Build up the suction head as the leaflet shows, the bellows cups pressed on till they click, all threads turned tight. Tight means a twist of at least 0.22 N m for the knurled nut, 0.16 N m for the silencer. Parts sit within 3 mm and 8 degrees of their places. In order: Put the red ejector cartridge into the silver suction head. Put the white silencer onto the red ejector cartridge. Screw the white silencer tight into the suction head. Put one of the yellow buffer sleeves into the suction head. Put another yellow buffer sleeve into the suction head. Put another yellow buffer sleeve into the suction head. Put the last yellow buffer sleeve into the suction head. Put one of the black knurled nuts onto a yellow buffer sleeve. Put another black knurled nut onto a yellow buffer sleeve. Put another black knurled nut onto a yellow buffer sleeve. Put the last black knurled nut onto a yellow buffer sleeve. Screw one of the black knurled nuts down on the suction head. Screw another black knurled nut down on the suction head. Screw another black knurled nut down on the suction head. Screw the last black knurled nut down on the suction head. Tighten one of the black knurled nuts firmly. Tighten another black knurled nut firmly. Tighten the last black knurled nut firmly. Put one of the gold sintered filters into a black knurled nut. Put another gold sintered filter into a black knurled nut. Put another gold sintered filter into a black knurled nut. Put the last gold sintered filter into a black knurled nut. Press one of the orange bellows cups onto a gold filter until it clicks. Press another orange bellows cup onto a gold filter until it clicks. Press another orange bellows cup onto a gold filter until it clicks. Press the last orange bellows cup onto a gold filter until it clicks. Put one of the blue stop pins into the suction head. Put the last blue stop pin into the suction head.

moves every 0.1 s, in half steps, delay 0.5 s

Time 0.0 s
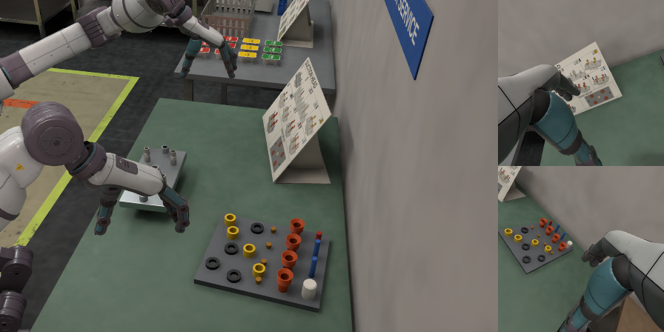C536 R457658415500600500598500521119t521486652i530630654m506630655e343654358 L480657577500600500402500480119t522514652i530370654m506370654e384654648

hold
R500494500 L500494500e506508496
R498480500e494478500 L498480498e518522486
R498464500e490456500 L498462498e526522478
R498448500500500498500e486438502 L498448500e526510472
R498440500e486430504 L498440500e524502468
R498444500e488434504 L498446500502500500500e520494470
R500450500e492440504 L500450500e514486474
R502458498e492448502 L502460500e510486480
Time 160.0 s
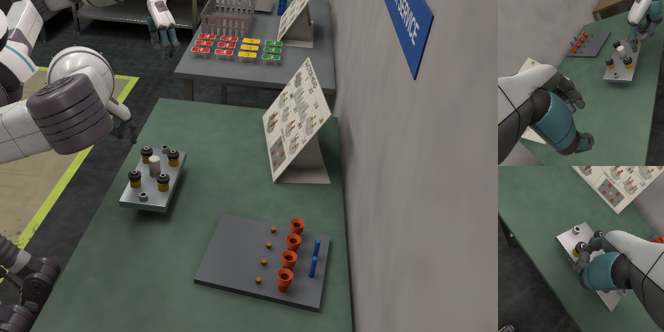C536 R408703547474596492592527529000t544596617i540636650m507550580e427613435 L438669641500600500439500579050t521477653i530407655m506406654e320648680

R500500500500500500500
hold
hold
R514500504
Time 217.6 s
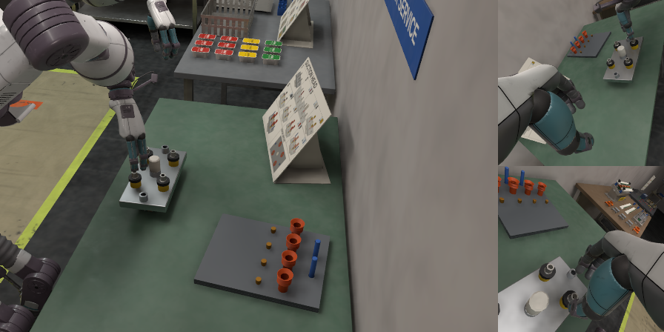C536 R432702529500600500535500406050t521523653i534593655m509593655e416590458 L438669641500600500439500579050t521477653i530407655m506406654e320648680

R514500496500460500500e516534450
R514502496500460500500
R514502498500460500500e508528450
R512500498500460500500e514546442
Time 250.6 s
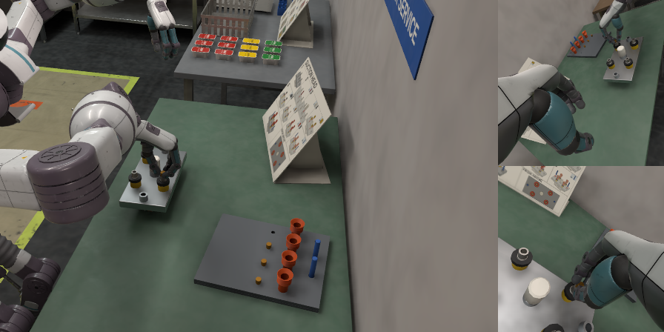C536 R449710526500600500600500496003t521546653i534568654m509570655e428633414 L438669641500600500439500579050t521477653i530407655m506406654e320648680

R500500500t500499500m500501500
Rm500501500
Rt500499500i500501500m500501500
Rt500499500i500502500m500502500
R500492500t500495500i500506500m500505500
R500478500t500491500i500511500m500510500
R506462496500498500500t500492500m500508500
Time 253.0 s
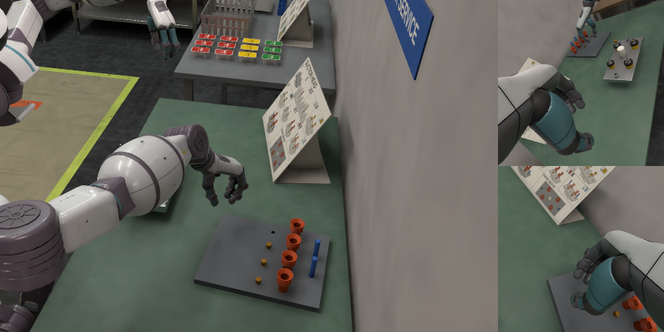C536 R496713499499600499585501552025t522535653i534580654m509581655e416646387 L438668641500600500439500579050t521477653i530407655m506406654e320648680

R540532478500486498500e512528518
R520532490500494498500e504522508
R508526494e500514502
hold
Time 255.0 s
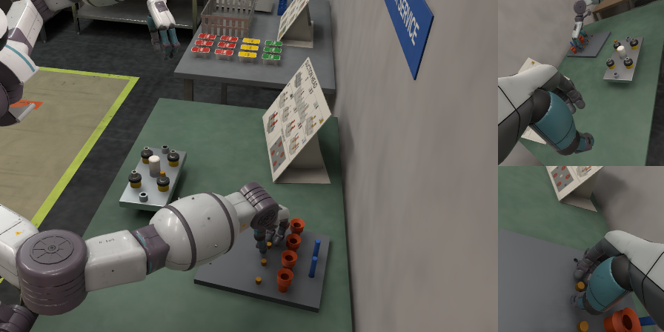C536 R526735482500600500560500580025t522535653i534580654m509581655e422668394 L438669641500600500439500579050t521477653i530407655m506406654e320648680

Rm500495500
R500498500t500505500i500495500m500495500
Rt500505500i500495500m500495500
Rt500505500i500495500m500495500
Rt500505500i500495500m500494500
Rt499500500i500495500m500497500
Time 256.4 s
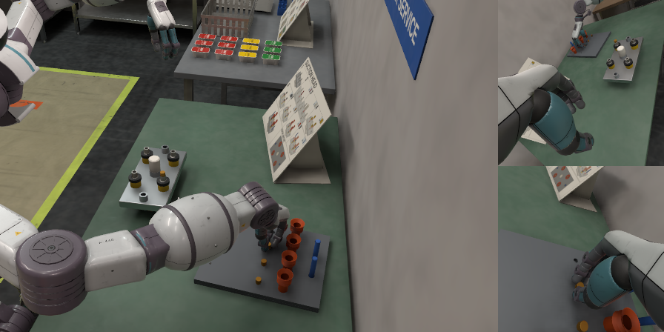C536 R526735482500600500560500580005t522545653i534570655m509571655e422668394 L438669641500600500439500579050t521477653i530407655m506406654e320648680

hold
hold
hold
hold
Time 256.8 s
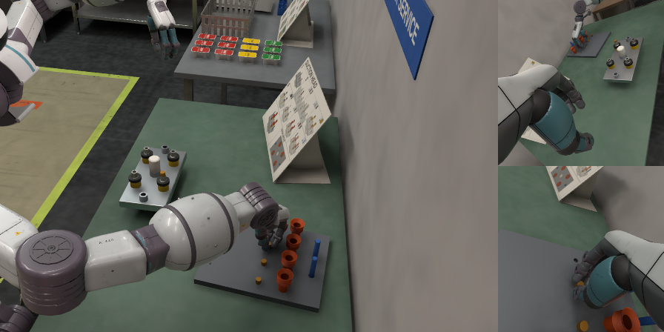C536 R526735482500600500560500580002t522547653i534570655m508569654e422668394 L438669641500600500439500579050t521477653i530407655m506406654e320648680

hold
hold
hold
hold
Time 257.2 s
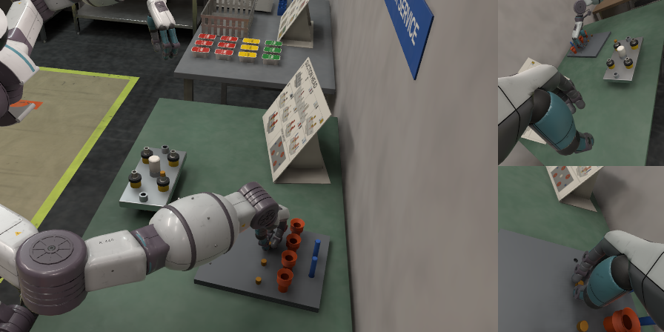C536 R526735482500600500560500580000t522548652i534570655m508567654e422668394 L438669641500600500439500579050t521477653i530407655m506406654e320648680

R500490500
R500474500
R492456504500502500500e496470492
R478444510500504500500e490458484
R454444522500512500500e482448474
R428454534500520500500
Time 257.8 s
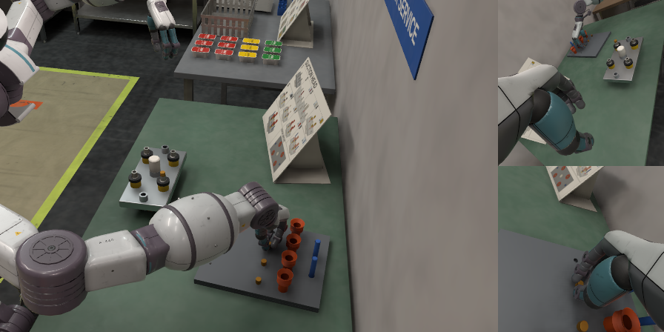C536 R526735482500600500560500580001t522548652i535571655m508567654e422668394 L438669641500600500439500579050t521477653i530407655m506406654e320648680

R408464546500528500500
R398470550500530500500e474444470
R398468552500528500500e478446478
R398470550500528502500e484452488
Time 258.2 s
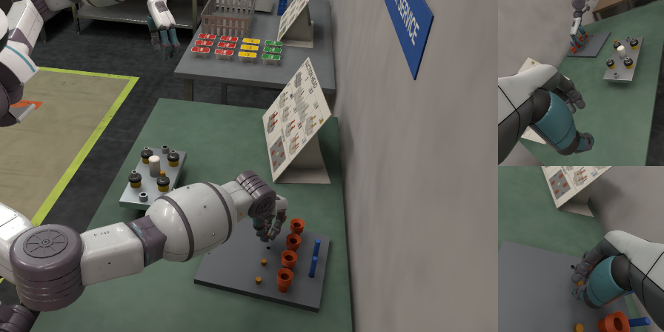C536 R524726483500600500562500578001t522548652i535571655m508567654e421663392 L438669641500600500439500579050t521477653i530407655m506406654e320648680

R398468552502530502500e490458496
R398470552500530502500e496464502
R398470552500528502500e502468510
R398470552500528502500e508464520
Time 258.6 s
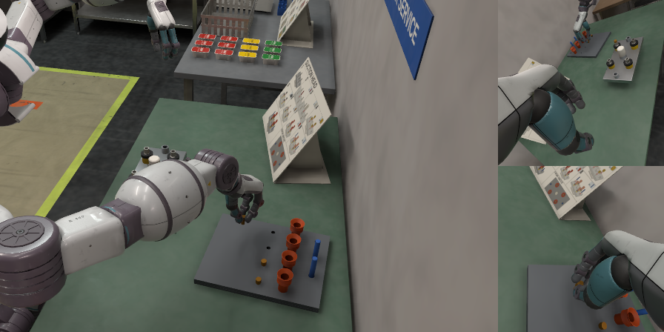C536 R502718493501600500577500564001t522548652i535571655m508567654e415650384 L438669641500600500439500579050t521477653i530407655m506406654e320648680

R398470552500530502500e514460532
R398468552500530500500e520460544
R398472552498528502500e524458550
R398468554498528502500e528452560
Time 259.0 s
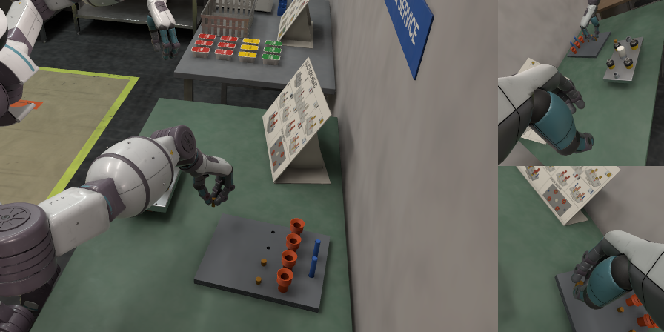C536 R484712502500600500587500549001t522548652i535571655m508567654e413644384 L438668641500600500439500579050t521477653i530407655m506406654e320647680

R398470554498530502500e532450572
R398470552498530502500e532450584
R402472550498528502500e530450588
R412474546498526502500e528456588
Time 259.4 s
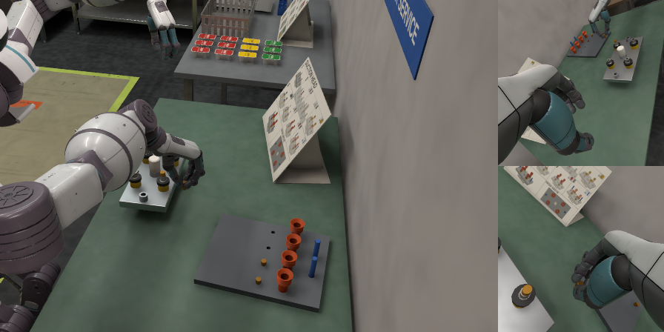C536 R461705513501600501596499528001t522548652i535571655m508567654e416635391 L438669641500600500439500579050t521477653i530407655m506406654e320648680

R430482538498520502500e522466578
R452494526498514502500e516478560
R470512516498508502500e514494540
R484526508e512506526
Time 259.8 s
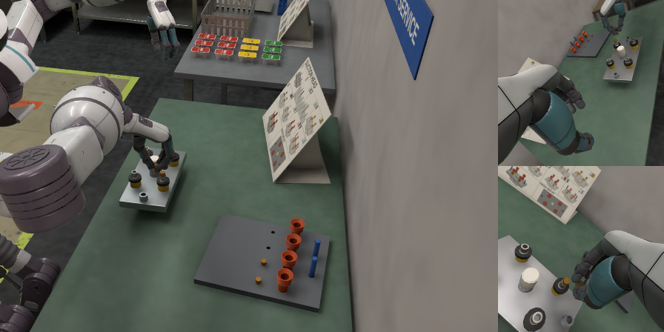C536 R443700522501600501600499510001t522548652i535571655m508567654e421627402 L438669641500600500439500579050t521477653i530407655m506406654e320648680

R492536504
R496536502500500502500
R498528502
R500514500
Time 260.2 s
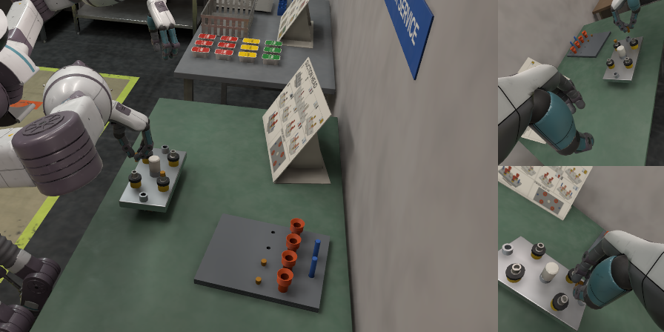C536 R430697528501600500600499497001t522548652i535571655m508567654e425620417 L438669641500600500439500579050t521477653i530407655m506406654e320648680

hold
hold
hold
R498500500502500498500
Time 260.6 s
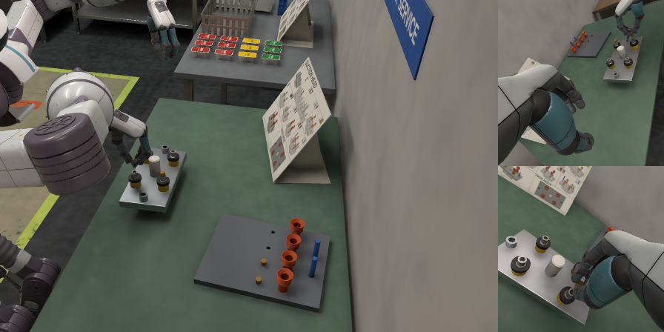C536 R428704529500600500600500496001t522548652i535571655m508567654e428624421 L438669641500600500439500579050t521477653i530407655m506406654e320648680

R498500498504500494500
R496500498504500492500
R496500496504500492500
R496502498504500494500
R498502498504500494500
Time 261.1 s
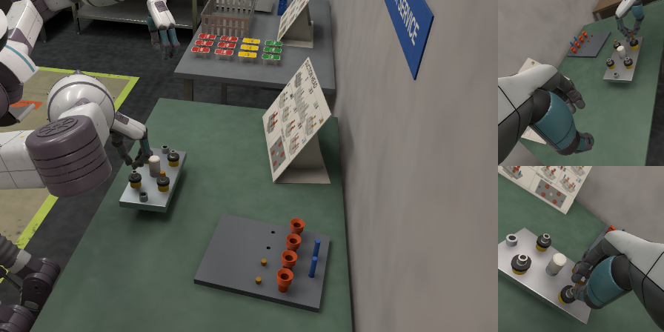C536 R428705529500600500600500496001t522548652i535571655m508567654e428624421 L438669641500600500439500579050t521477653i530407655m506406654e320648680

R498506498504500494500
R498508498
R498506498502502498500
hold
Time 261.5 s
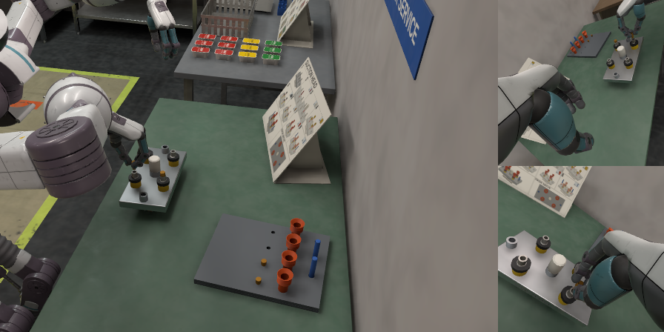C536 R428705529505600503600496496001t522548652i535571655m508567654e428624420 L438669641500600500439500579050t521477653i530407655m506406654e320648680

hold
hold
R500504500
R502508498
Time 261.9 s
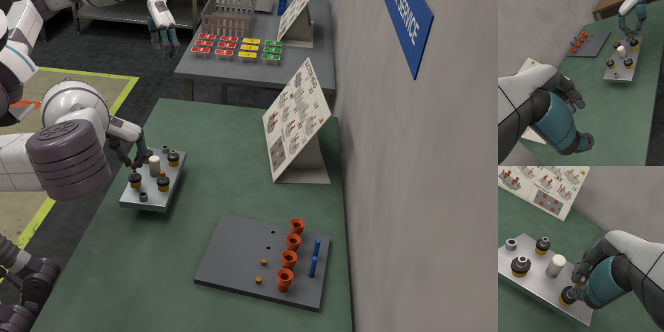C536 R428706529508600505600492496001t522548652i535571655m508567654e428626420 L438669641500600500439500579050t521477653i530407655m506406654e320648680

R502512498e500500502
R500510500
hold
R500502500
hold
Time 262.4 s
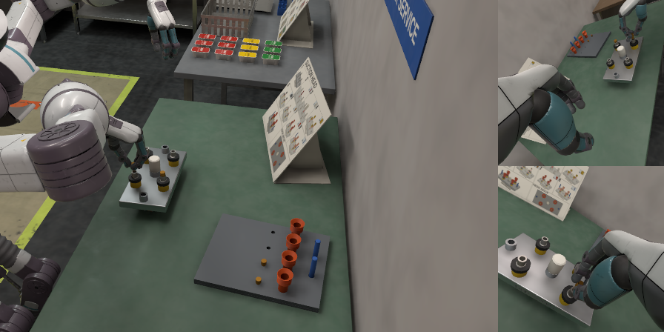C536 R428706529509599506600492495001t522548652i535571655m508567654e428626420 L438669641500600500439500579050t521477653i530407655m506406654e320648680

hold
hold
R500506500
R500512500
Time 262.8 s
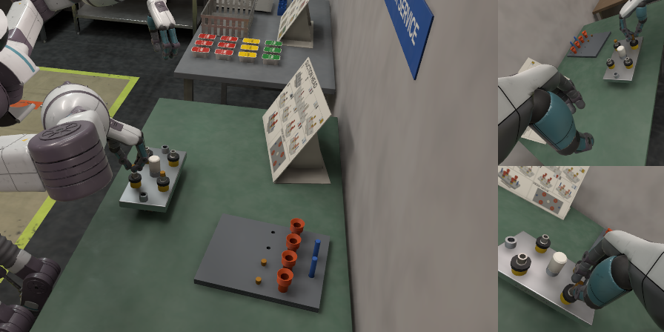C536 R428708529509599506600492495001t522548652i535571655m508567654e428626420 L438669641500600500439500579050t521477653i530407655m506406654e320648680

R500516500
R500512500
hold
R498504500
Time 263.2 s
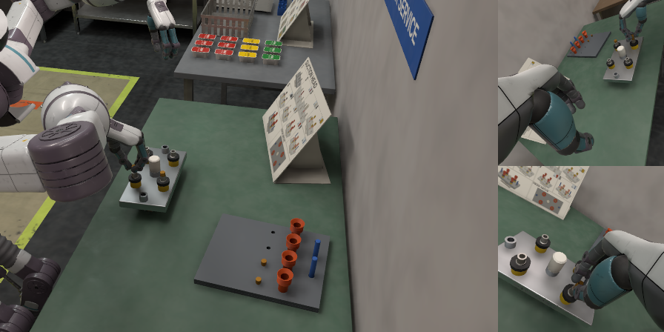C536 R428708528509599506600492495001t522548652i535571655m508567654e428626420 L438669641500600500439500579050t521477653i530407655m506406654e320648680

hold
hold
R500502500t500508498i498495498m500498499
Rt500500499i499501499m501504500
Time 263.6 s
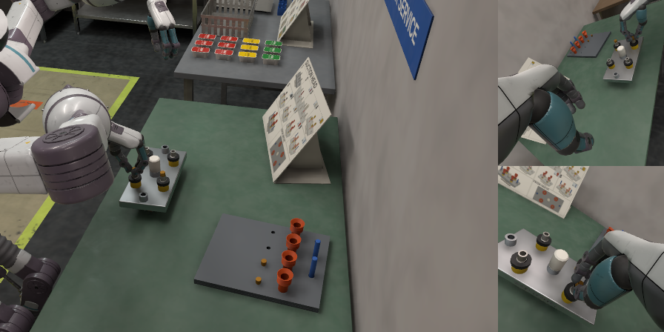C536 R428710528509599506600492495001t522548652i535571655m508567653e429628420 L438669641500600500439500579050t521477653i530407655m506406654e320648680

Rt499491501i500507500m501511501
R500500500t499488501i500508500m501513502
Rt499487501i500508500m500512502
R500496500t500493501i499504500m500505501
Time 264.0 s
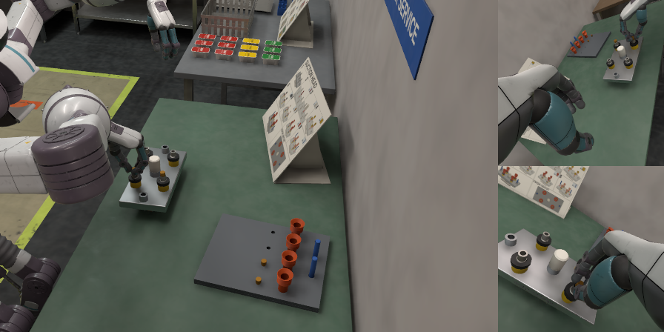C536 R428710528509599506600491495001t522548652i535571655m508567653e429628421 L438669641500600500439500579050t521477653i530407655m506406654e320648680

R500484500t500498500m500501500
R502468498
R512452492500496500500e478466474
R528444480498492500500e470470450
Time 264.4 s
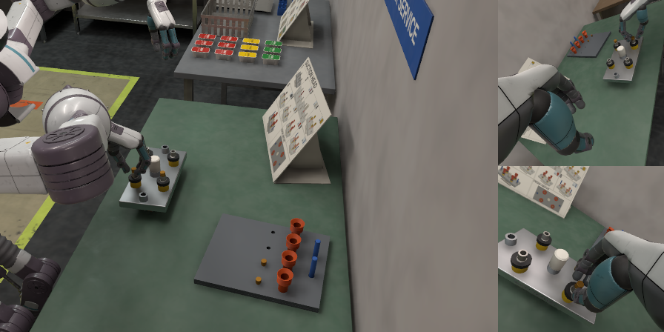C536 R428710528509599506600492495018t521539653i534578655m509578654e429628421 L438669641500600500439500579050t521477653i530407655m506406654e320648680

R558456462498484500500e460490414
R584476444498478502500e452516388
R598490434498472502500e444524378
R600494432498472502500e444530388
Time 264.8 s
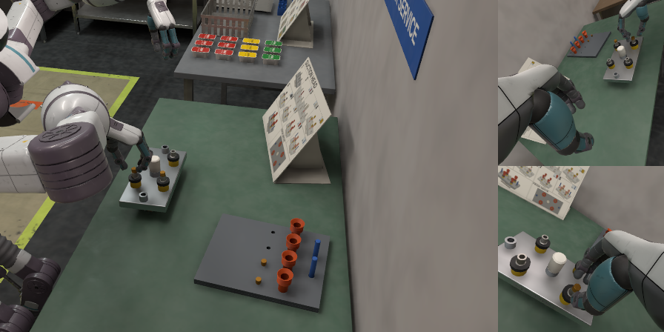C536 R428706528509599506600492495025t521535653i533581655m509581655e428627420 L438669641500600500439500579050t521477653i530407655m506406654e320648680

R600494434498472502500e448534404
R600496434498472502500e452536418
R600502434500472500500e456534432
R600510434500474500500e462530442
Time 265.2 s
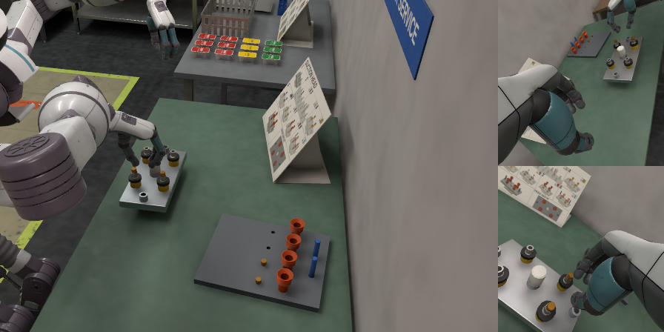C536 R440699520507600504599492508025t521535653i533581655m509581655e421624405 L438669641500600500439500579050t521477653i530407655m506406654e320648680

R598516434498474500500e472532456
R598520434498472502500e480530468
R596528436498470502500e488536476
R596534436500472500500e496536486
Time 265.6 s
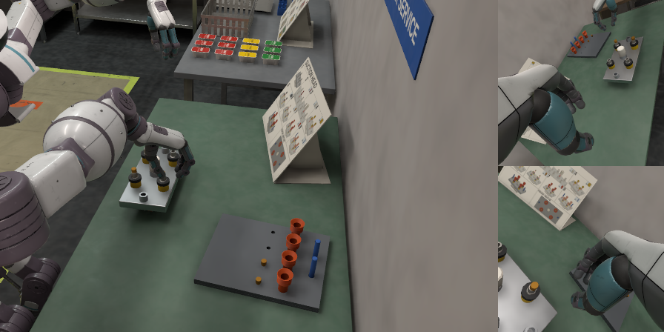C536 R460698507505600503596494527025t521535653i533581655m509581655e411630386 L438669641500600500439500579050t521477653i530407655m506406654e320648680

R594540438498472500500e502542490
R592544438498472500500e512542502
R590548440498472500500e516546506
R590548442498474500500e522546514
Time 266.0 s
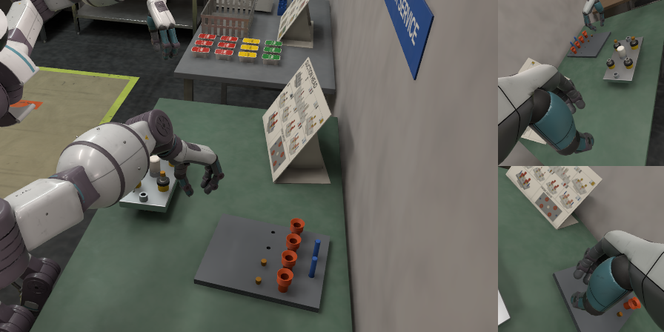C536 R482702493502600503588497548025t521535653i533581655m509581655e405637376 L438669641500600500439500579050t521477653i530407655m506406654e320648680

R590548442498474500500
R586548444498474500500
R572548452498478500500
R554546466498482500500
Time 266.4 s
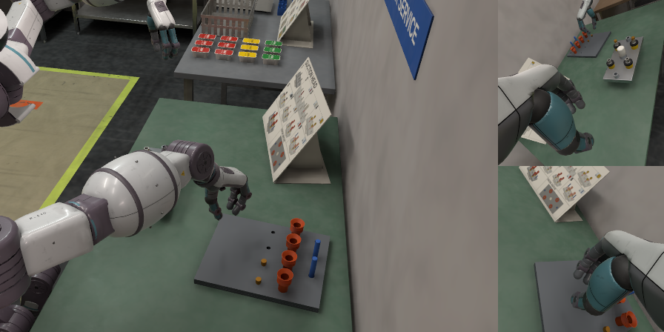C536 R499709482501600502578498562025t521535653i533581655m509581655e406643375 L438669641500600500439500579050t521477653i530407655m506406654e320648680

R532542480498490500500e518526520
R514536492
R502520498
hold
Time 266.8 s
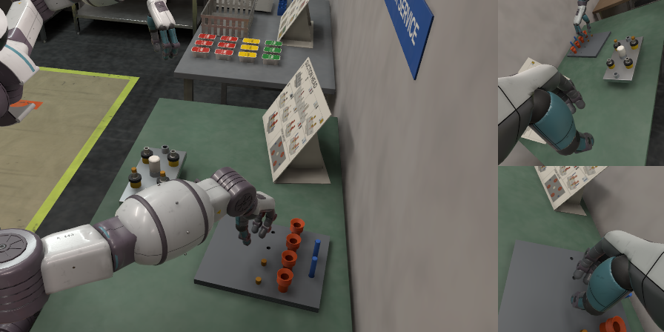C536 R518720469500600501564499577025t521535653i533581655m509581655e412657381 L438669641500600500439500579050t521477653i530407655m506406654e320648680

hold
hold
hold
R502510498
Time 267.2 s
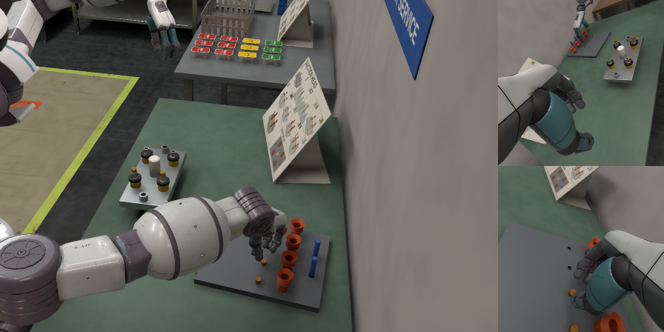C536 R522727467500600500561500580025t521535653i533581655m509581655e415661383 L438669641500600500439500579050t521477653i530407655m506406654e320648680

R502520496
R500530496
R500530498
R500526500
R500520500
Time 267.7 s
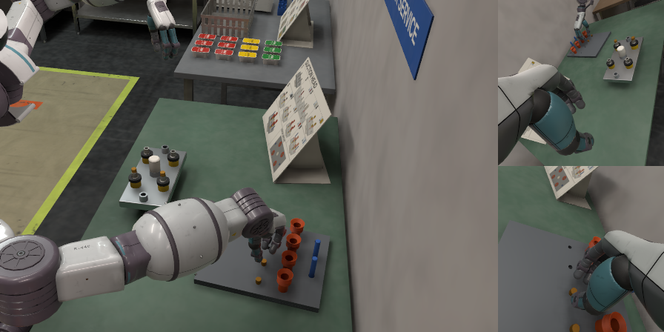C536 R522727467500600500561500579025t521535653i533581655m509581655e414661383 L438669641500600500439500579050t521477653i530407655m506406654e320648680

hold
R500504500
hold
hold
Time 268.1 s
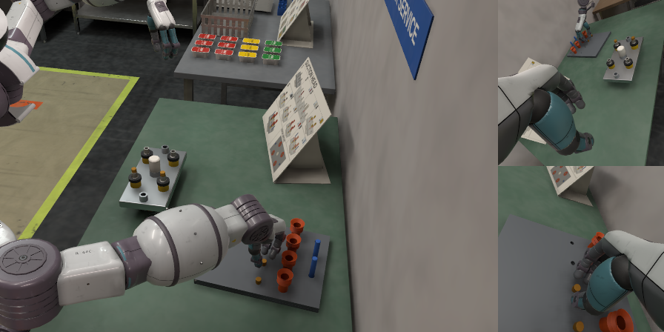C536 R522732466500600500561500579025t521535653i533581655m509581655e414664383 L438669641500600500439500579050t521477653i530407655m506406654e320648680

Rt500504500i500496500m500496500
Rt500506500i500495500m500494500
Ri500495500
Rt500505500i500494500m500494500
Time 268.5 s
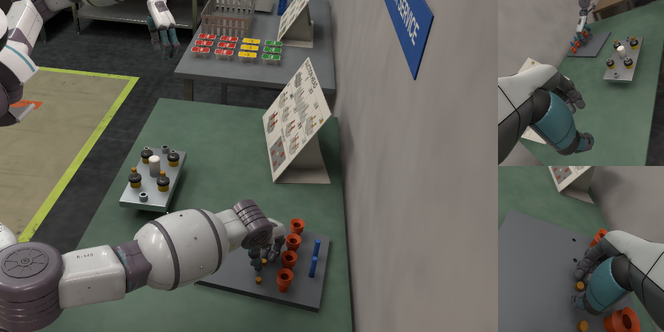C536 R522735466500600500561500579025t521535653i533581655m509581655e414666383 L438669641500600500439500579050t521477653i530407655m506406654e320648680

Rt500504500i500494500m500494500
Rt500504500i500494500m500494500
Rt500505500i500494500m500494500
Rt500501499i500499499m500498499
Rt501505498i499498499m499497498
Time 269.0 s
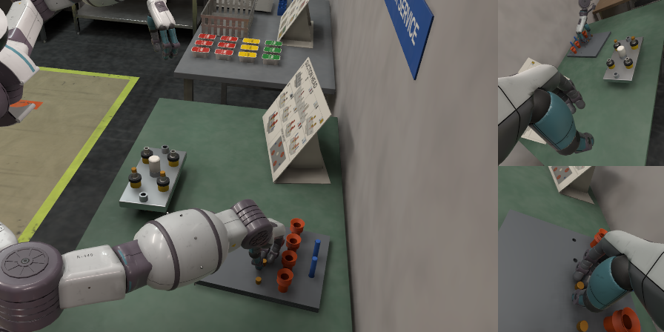C536 R522735466500600500561500579014t521541653i533576655m509575655e414666383 L438669641500600500439500579050t521477653i530407655m506406654e320648680

Rt501510497i499496498m499496497
Rt501513496i499494498m499495497
Rt501511497
R500490500i499493498
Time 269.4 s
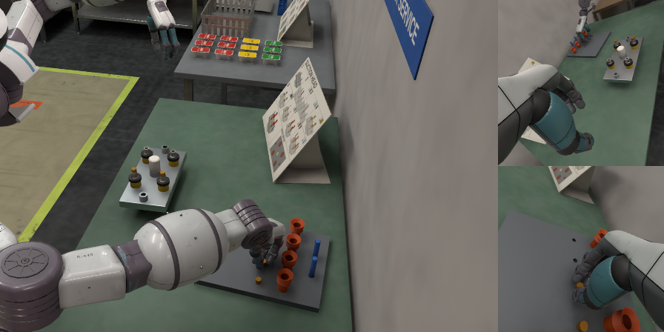C536 R522735466500600500561500579006t521543654i534570655m509570656e414666383 L438669641500600500439500579050t521477653i530407655m506406654e320648680

R500476500e498484498
R496458506m500496499e496472496
R486444516500502500500e498466496
R472444538500508500500t500508498i498494498m500497499e492458492
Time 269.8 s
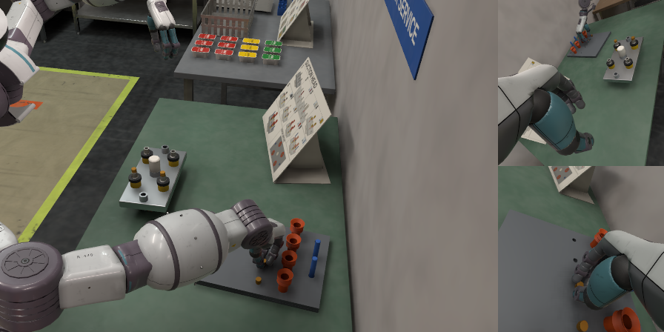C536 R522735466500600500561500579003t522546653i534570655m508568654e414666383 L438669641500600500439500579050t521477653i530407655m506406654e320648680

R456454560500518500500t500506498i498495498m500498499e490448492
R442466578500526500500t500507498
R436472586500528500500t500508498i499494498m500497499
R434472590500526500500t501510497
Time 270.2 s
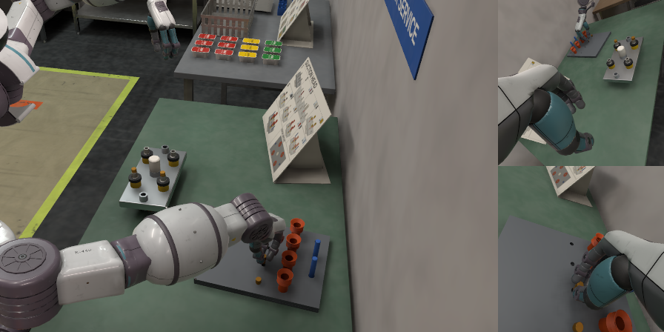C536 R522729467500600500561500579003t522546653i534570655m508568654e414663383 L438669641500600500439500579050t521477653i530407655m506406654e320648680

R434472590500526500500e510446524
R434470590500526500500m500496498e514450530
R434472588500526500500i498493497e516454534
R434470590502526500500e522460544
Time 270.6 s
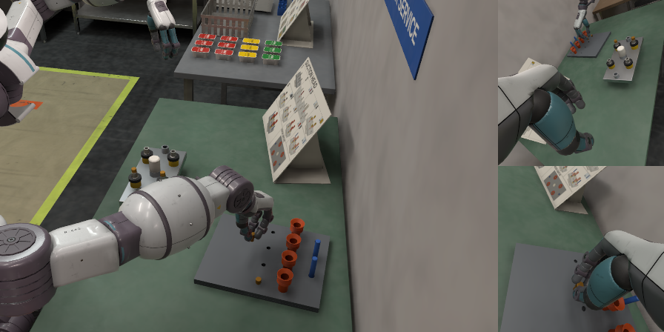C536 R511720481500600500573500569003t521545653i534570655m509568654e413651382 L438669641500600500439500579050t521477653i530407655m506406654e320648680

R434472588500528500500e526464550
R434472590500528502500e530464560
R436470590500526500500e530460566
R434472590500526500500e530458574
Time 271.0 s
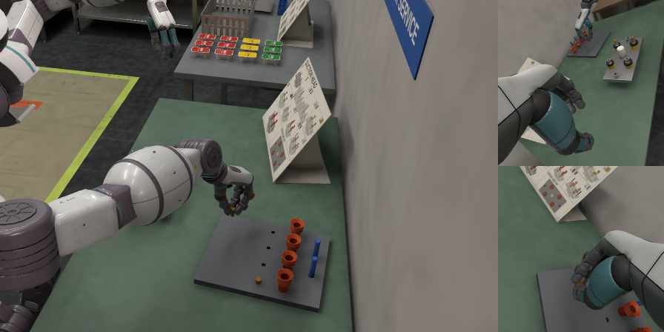C536 R499715497500600500583500556003t521546653i534570655m509568654e414643386 L438669641500600500439500579050t521477653i530407655m506406654e320648680

R432472590500526500500e530460580
R432472590500526500500e530462590
R434472588500526500500e528462598
R434470588498526500500e526462606
